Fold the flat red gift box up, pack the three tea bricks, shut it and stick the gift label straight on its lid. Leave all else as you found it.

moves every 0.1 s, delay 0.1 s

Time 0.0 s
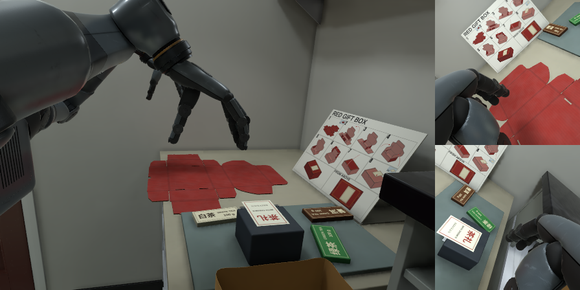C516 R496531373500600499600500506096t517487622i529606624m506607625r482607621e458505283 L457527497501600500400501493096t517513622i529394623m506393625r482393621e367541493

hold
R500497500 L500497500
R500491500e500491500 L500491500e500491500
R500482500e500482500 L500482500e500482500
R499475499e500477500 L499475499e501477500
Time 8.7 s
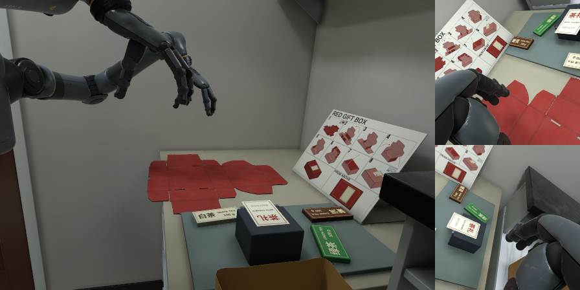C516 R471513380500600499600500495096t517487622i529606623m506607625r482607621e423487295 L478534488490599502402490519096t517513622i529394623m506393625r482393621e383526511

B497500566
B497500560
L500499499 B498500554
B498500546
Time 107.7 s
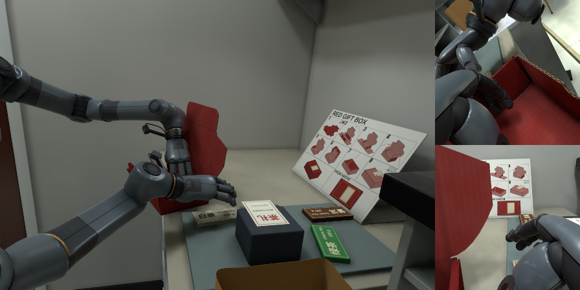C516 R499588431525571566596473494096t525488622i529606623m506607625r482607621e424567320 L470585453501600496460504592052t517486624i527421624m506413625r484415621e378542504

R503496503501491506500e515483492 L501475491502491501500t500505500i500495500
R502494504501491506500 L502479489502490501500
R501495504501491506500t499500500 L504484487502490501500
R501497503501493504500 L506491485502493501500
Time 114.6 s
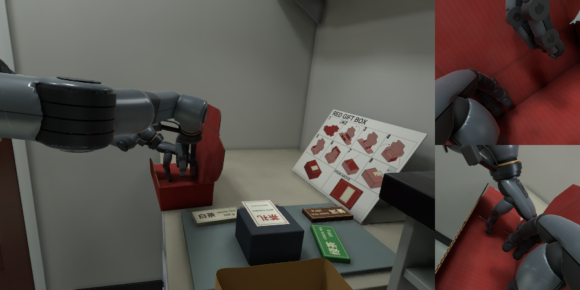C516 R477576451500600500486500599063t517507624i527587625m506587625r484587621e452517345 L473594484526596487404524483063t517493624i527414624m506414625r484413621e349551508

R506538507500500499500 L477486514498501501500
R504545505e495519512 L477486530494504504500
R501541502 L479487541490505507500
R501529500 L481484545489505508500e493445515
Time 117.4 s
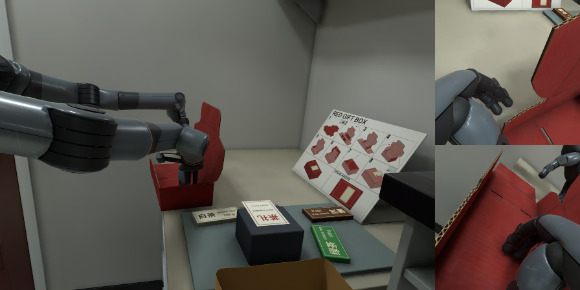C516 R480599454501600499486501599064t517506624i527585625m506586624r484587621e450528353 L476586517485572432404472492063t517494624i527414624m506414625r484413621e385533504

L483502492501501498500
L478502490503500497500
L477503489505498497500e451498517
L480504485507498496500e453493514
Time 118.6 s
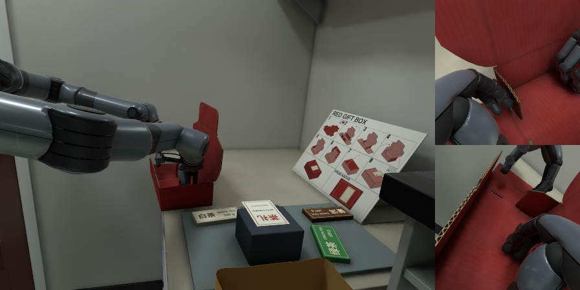C516 R480599454501600500487500599064t516505623i527585625m506586624r484587621e450528353 L461590495503592461402495481063t517494624i527415625m506414625r484413621e347530516

L517506480509497495500
L521506484508496495500
L521506488507496495500i500499499
L515504494
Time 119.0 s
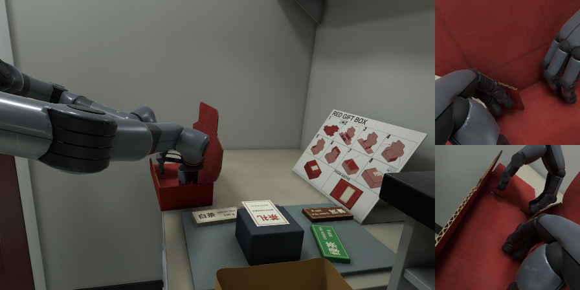C516 R480599454501600500487500599064t516505623i527585625m506586624r484587621e450528353 L468592487512595473403505475063t517494624i527415625m506414625r484413621e351539513

L502500498502499498500
L484489500504501497500i500499500m500499500
L468479500506503496500
L463472502504502499500e465461509
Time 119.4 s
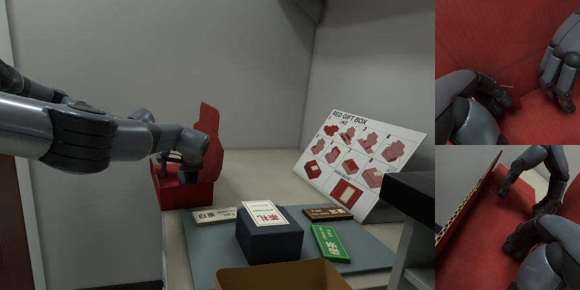C516 R480599454501600500487500599064t516505623i527585625m506586624r484587621e450528353 L467590486516596477404510474063t517493624i527414624m506414625r484413621e348538514

L464471505502501502500e469448508
L463478508502500503500e469443503
L462487510502500502500t499505499
R502513497 L469497510502500501500t499507499
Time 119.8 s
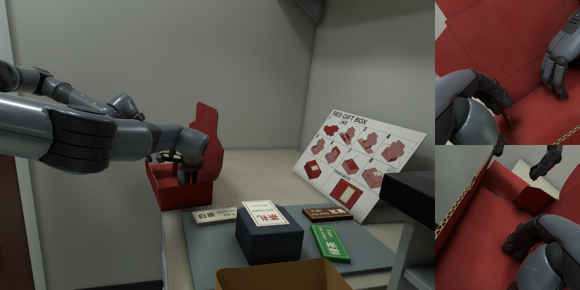C516 R479599454500600500486500599064t516506623i527586625m506586624r484587621e450528353 L451578488517597483404513476058t518488624i527414625m506413625r484413621e334519517

L480502510501500500500t499502500e490455493
L485503510501499499500e498454491
L486502509501500498500t500499500e504452488
L484504507
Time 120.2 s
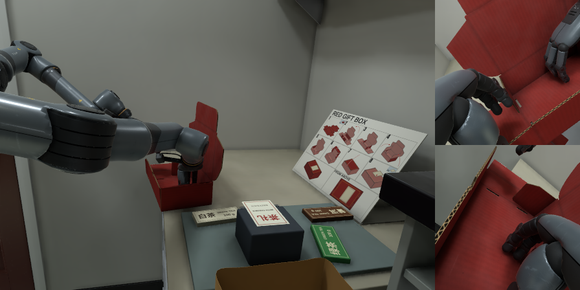C516 R479599454501600500486500599064t516506623i527586625m506586624r484587621e450528353 L439577493519597486404515476064t516494624i527414625m506413625r484413621e328493513

L481508509500500499500
L480510512501500498500
L481513512501500498500
L487527511501500498500
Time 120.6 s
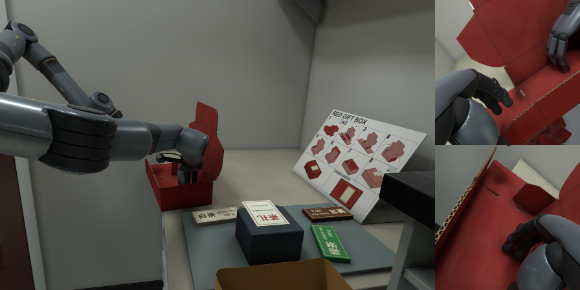C516 R479599454501600500486500599064t516506623i527586625m506586624r484587621e450528353 L430580497521597488404518477063t517493623i527414625m506413625r484413621e326486510

L496540509500500497500
L510532509500501498500
L518523507499502503500
L524519507497502507500i499513502
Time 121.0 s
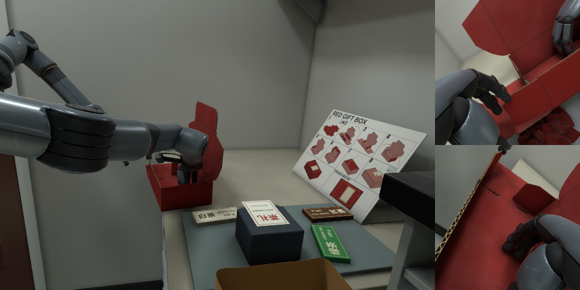C516 R479599454501600500486500599064t516506623i527587625m506587624r484587621e450528353 L430588501529595489406526476069t517493623i528402623m506413625r484413621e328493513

L526517504496503508500i498518503
L525515499497504508500i498518503
L527504497498503505500i500503500
L524502489498503504500i500497500
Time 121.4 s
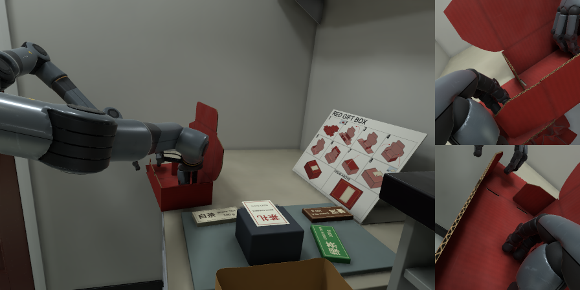C516 R479599454501600500486500599064t516506623i527586625m506586624r484587621e450528353 L442593501520597484404517479061t517493623i527418625m506413625r484413621e337503517

L522502484499502504500
L519502479499502505500
L514502477499502505500
L507501475499501504500e515494500
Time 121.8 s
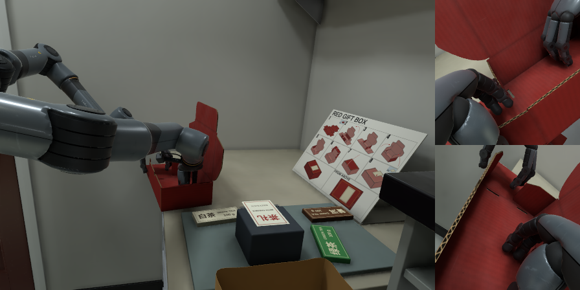C516 R479599454501600500486500599064t516506623i527586625m506586624r484587621e450528353 L449593494514597481402511482063t517493623i527414625m506413625r484413621e345502517

L502501474500500504500
L497500475500500504500
L492500477499500504500
L494500486
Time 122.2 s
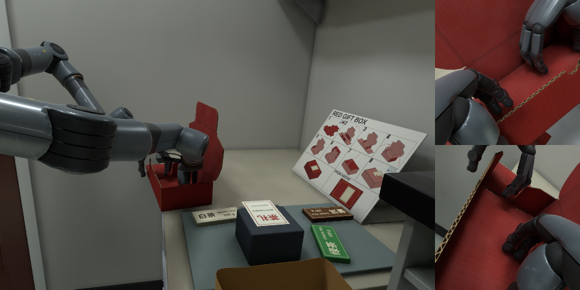C516 R479599454501600500486500599064t516506623i527586625m506586624r484587621e450528353 L448593482508598481402505483063t517493623i527414625m506413625r484413621e350500517

L499501495
hold
hold
hold
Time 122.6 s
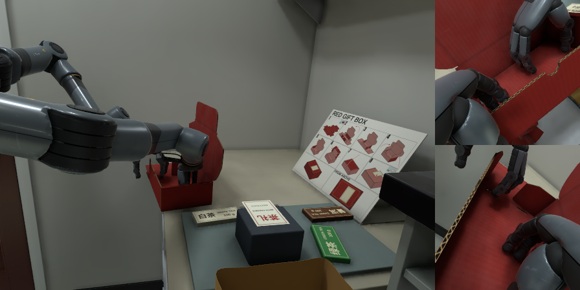C516 R479599454501600500486500599064t516506623i527586625m506586624r484587621e450528353 L446593479507598480402503483063t517493623i527414625m506413625r484413621e349500517

hold
Le496506501
Le494512501
Le493513501
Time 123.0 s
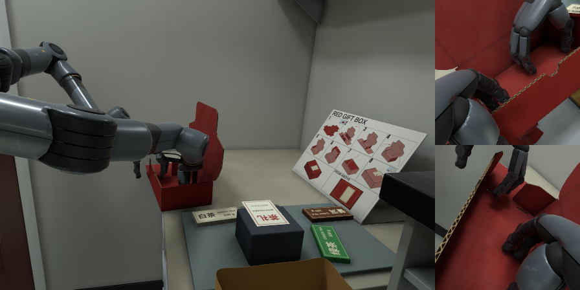C516 R479599454501600500486500599064t516506623i527586625m506586624r484587621e450528353 L446593479507598480402503483063t517493623i527414625m506413625r484413621e349501517

Le492513501
Le492513501
Le492512501
L502502500e493515500
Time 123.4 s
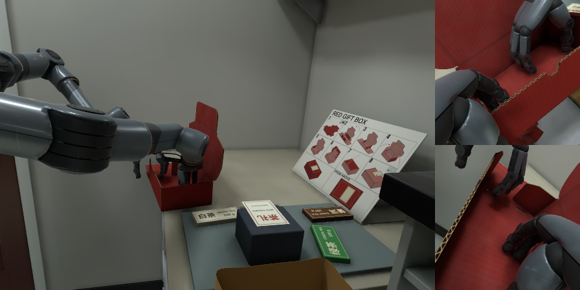C516 R479599454501600500486500599064t516506623i527586625m506586624r484587621e450528353 L446593479507598480402503483063t517493623i527414625m506413625r484413621e346506518

Le493515500
L502502501500501501500e493515500
Le493518499
L502502500e492519499
